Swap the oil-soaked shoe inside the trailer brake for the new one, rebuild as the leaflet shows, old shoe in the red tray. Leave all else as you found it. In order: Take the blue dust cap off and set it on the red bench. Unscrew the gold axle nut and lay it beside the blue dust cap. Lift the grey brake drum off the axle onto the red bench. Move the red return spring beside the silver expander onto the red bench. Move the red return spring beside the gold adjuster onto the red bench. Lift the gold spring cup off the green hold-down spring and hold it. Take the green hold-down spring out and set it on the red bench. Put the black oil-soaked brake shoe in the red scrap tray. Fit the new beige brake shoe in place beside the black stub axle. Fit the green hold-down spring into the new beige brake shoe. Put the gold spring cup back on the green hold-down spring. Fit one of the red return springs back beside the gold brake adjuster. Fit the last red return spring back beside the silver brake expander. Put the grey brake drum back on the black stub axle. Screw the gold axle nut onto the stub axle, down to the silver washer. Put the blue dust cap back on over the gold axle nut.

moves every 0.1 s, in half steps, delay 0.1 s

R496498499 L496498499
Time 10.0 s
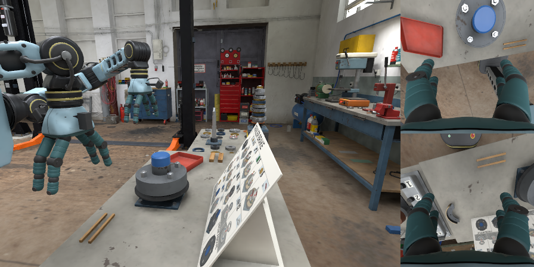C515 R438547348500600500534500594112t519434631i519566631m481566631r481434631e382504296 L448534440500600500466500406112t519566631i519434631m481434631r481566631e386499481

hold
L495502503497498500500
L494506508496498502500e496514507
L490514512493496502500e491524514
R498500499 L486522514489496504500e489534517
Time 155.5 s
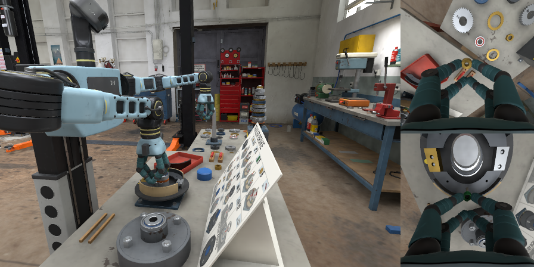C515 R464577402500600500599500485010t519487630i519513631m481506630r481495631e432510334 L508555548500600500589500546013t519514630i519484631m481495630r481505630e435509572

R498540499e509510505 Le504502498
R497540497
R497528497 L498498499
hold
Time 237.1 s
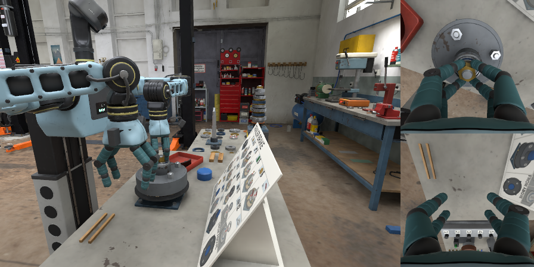C515 R462554354500600500599500486068t519458631i519542631m481542631r481458631e394507322 L467566421500600500528500404013t519515630i519486631m481488630r481514630e478510496

Lt500504501i500494501m500489501r500506501
Li500498500m500496500r500502500
Lt500499500m500501500r500499500
L497498503500492500500i500501500
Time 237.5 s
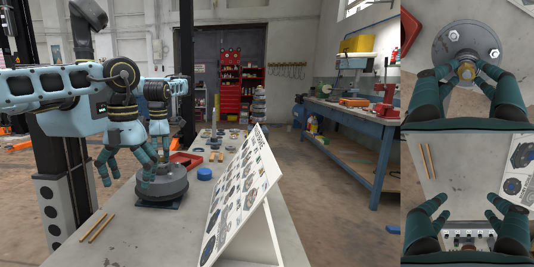C515 R462554355500600500599500486068t519458631i519542631m481542631r481458631e394507322 L467566421500600500523500403027t519522631i519478631m481476631r481522631e478510496

L497498503500450500500
L499498502500402500500
L499500502500364500500
L499500502500344500500e500500497
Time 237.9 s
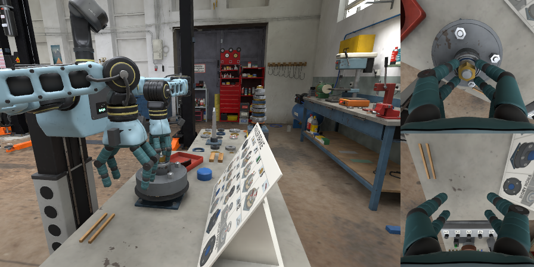C515 R462554354500600500599500486068t519458631i519542631m481542631r481458631e393508322 L467566421500600500550500413026t518521631i519479631m481479631r481521631e478510496

L497500503500338500500
L497500503500336500500
L497498503500334500500
L499498502500334500500e500500497
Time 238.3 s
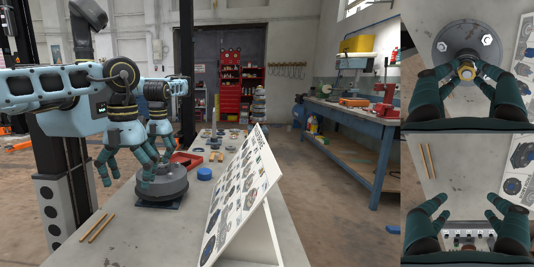C515 R462554354500600500599500486068t519458631i519542631m481542631r481458631e394507322 L467566421500600500598500481026t518521631i519479631m481479631r481520631e478510496

L499498502500334500500
L499500502500334500500
L497500503500334500500e500498497
L497500503500334500500
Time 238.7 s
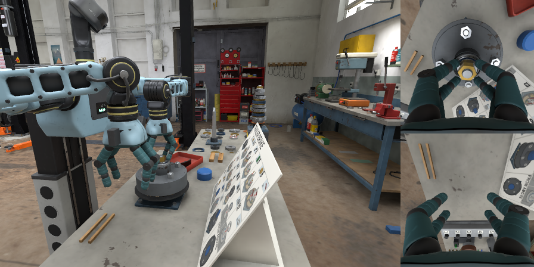C515 R462554354500600500599500486068t519458631i519542631m481542631r481458631e394508322 L467566420500600500577500564026t518521631i519479631m481479631r481520631e478510496

L497500503500334500500
L499498502500336500500
L499498502500336500500e500500497
L499498502498334499500
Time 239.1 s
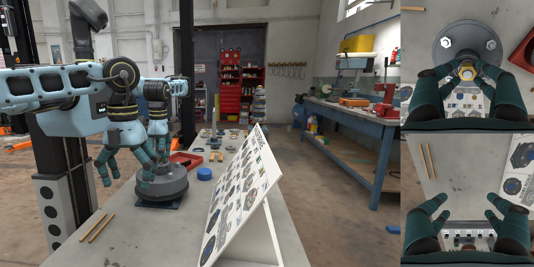C515 R462554354500600500599500486068t519458631i519542631m481542631r481458631e394507322 L467566421500600500499500600026t518521631i519479631m481479631r481520631e478510496

L497500503498334499500
L499500504498338499500t500494500i500505500m500505500r500495500
L499500504500360500500e500500497
L497498503500390500500t500494500i500505500m500505500r500495500
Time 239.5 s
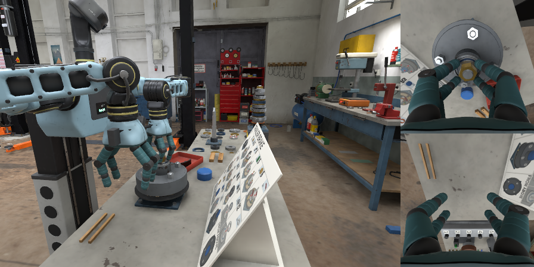C515 R462554354500600500599500486068t519458631i519542631m481542631r481458631e394508322 L467566421500600500423500564021t518519632i519481631m481481631r481519631e478511496

L497500503500430500500t500494500i500505500m500505500r500495500
L499500502500470500500t500499499i500505500m500505500r500495500
L499500502500534500500i500505500m500501500r500495500
L499500502500592500500i500505500m500499500r500498500
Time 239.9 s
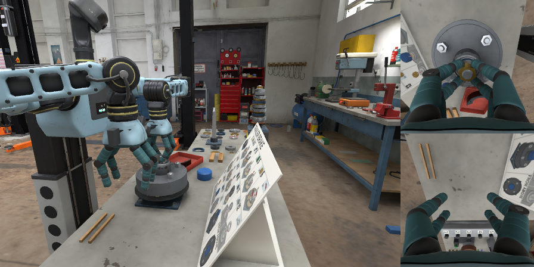C515 R462554354500600500599500486068t519458631i519542631m481542631r481458631e394508322 L467566421500600500405500531012t518514631i519486631m481485631r481514631e478511496

L499500502497636500500i500505500r500500499
L497500503499656502500i500501499m500501499r500498499e500500500
L497500503500662500500t500495499i500507497m500509497r500491497
L497500503500664500500t500490497i500514493m500517494r500483494
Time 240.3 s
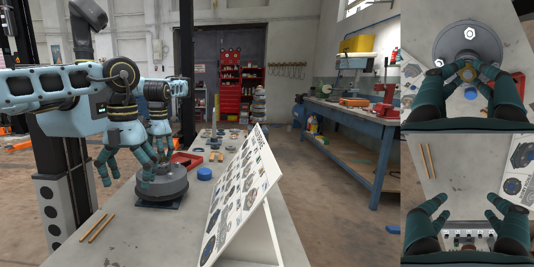C515 R462554354500600500599500486068t519458631i519542631m481542631r481458631e394508322 L467566421500600500445500584010t518515631i519489631m481484631r481514631e478511496

L499498502500666500500t500487495i500519490m500521491r500479490e500494497
L499498502500666500500m500516492
L499498502500666500500t500493496r500483491
L500496503498666499500i500516492
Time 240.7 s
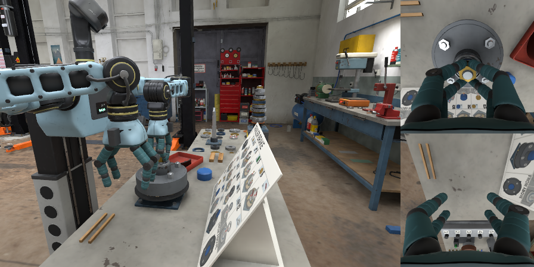C515 R462554354500600500599500486068t519458631i519542631m481542631r481458631e394507322 L467567421500600500529500596001t519509629i519492630m481492629r481509630e478511496

L500496503500666500500e500496497
L500496503500666500500m500512494
L500496503500666500500
L500496503500666500500
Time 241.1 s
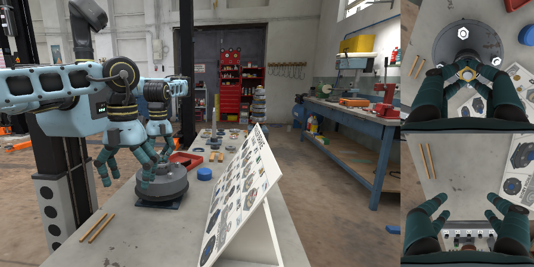C515 R462554354500600500599500486068t519458631i519542631m481542631r481458631e394507322 L467567421500600500593500538000t519509628i519492630m481492629r481509630e478510496

L500496503498666499500e502492501
L500496503498666499500
L500496500498666499500
L500496500500662500500t499495498r500484492
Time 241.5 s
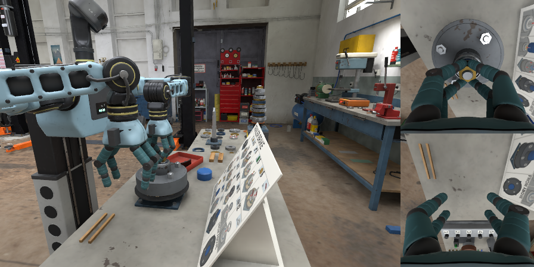C515 R462554355500600500599500486068t519458631i519542631m481542631r481458631e394508322 L467567421500600500588500452000t519508628i519492630m481492629r481509630e478510497

L500496500500640500500t499499500i500509495m500507497r500490495
L500496500498610499500t499506501i500497499m500496500r500502499
L500496500498570499500t500511503i500489501m500488502r500510501
Lt500512503i500488501m500487502r500512501
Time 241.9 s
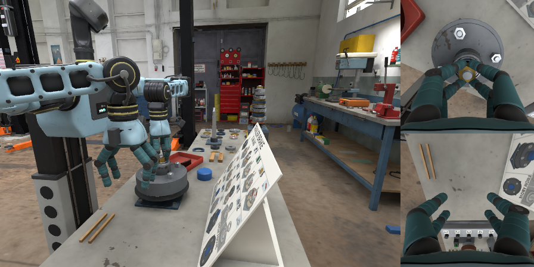C515 R462554355500600500599500486068t519458631i519542631m481542631r481458631e394508322 L467567421500600500534500406005t519511629i519490630m481490629r481510630e478511496

Lt500510502i500488501m500487502r500512501
Lt500504501i500493501m500490502r500506501
Li500498500m500497500r500501500
Lt500499500i500501500m500501500
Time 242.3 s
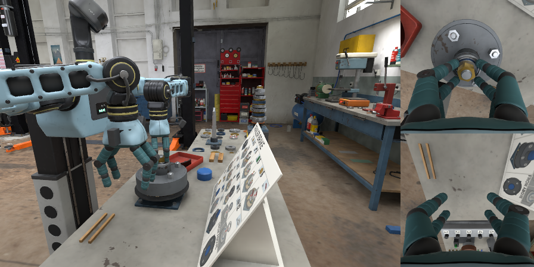C515 R462554354500600500599500486068t519458631i519542631m481542631r481458631e394508322 L467566421500600500524500403028t519522631i519478631m481477631r481522631e478511496

L497498503500492500500r500499500
L497498503500452500500e500494497
L497498503500404500500
L497500503500364500500m500501500
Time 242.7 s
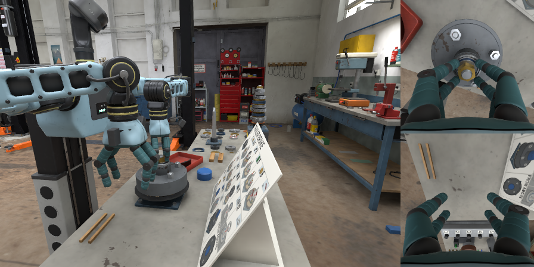C515 R462554354500600500599500486068t519458631i519542631m481542631r481458631e394508322 L467566421500600500535500406026t519521631i519479631m481479631r481521631e478510496

L499500502500344500500e500500497
L499500502500338500500
L499498502500336500500
L497498503500334500500e500498497
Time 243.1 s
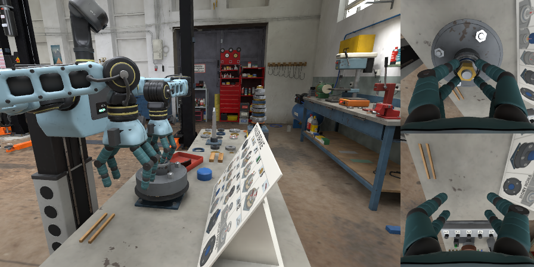C515 R462554354500600500599500486068t519458631i519542631m481542631r481458631e394508322 L467566421500600500592500460026t519521631i519479631m481479631r481521631e478510496

L497498503500334500500
L497500503500334500500
L499500502500334500500
L499498502500334500500e500500497
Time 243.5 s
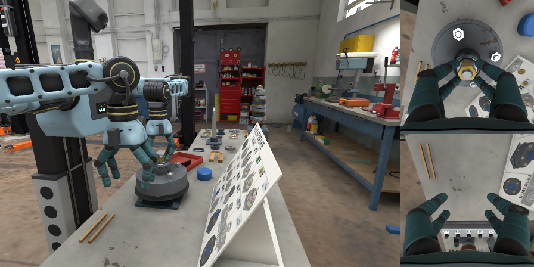C515 R462554354500600500599500486068t519458631i519542631m481542631r481458631e394508322 L467566421500600500589500546026t519521631i519479631m481479631r481521631e478510496

L499498502500334500500
L497498503499336502500
L497500503499336502500e500500497
L497500503500334500500
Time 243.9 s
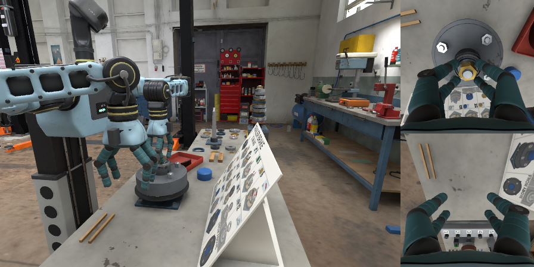C515 R462554354500600500599500486068t519458631i519542631m481542631r481458631e394508322 L467566421500600500521500598026t519521631i519479631m481479631r481521631e478510496

L497500503500334500500
L499498502500334500500
L499498502500338500500t500494500i500505500m500505500r500495500e500500500
L499498502500360500500
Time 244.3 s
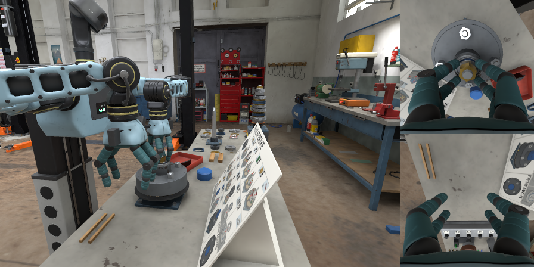C515 R462554354500600500599500486068t519458631i519542631m481542631r481458631e394508322 L467566421500600500438500578025t519521631i519479631m481479631r481521631e478511496

L497500503500390500500t500494500i500505500m500505500r500495500
L497500503498430499500t500494500i500505500m500505500r500495500
L497502503498470499500t500499500i500505500m500505500r500495500
L497500503498530499500i500505500m500500499r500495500
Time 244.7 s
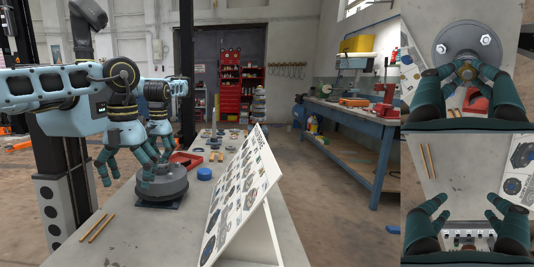C515 R462554354500600500599500486068t519458631i519542631m481542631r481458631e393507322 L467566421500600500405500532012t519514632i519485631m481484631r481515631e478511496

L497500503500584500500i500505500m500499500r500499500
L499500502500622500500i500505500r500501500
L499500502500640500500t500496499i500503499m500504499r500496499e500496497
L499500502500646500500t500491497i500510495m500512496r500488495
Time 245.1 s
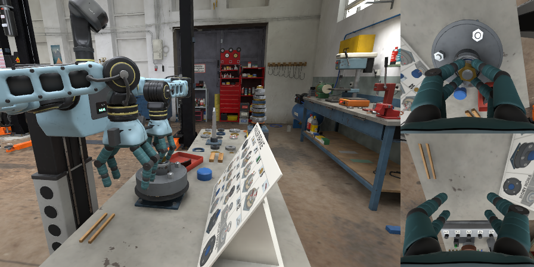C515 R462554354500600500599500486068t519458631i519542631m481542631r481458631e393507322 L467567421500600500425500566009t519515632i519489632m481484631r481514631e478511496

L499500504500650500500t500487494i500516491m500519492r500481491
L499500504500650500500t500488494i500518490m500519491r500479490
L499498502500650500500i500516492
L499496502500650500500t499493497r500483492e500496497
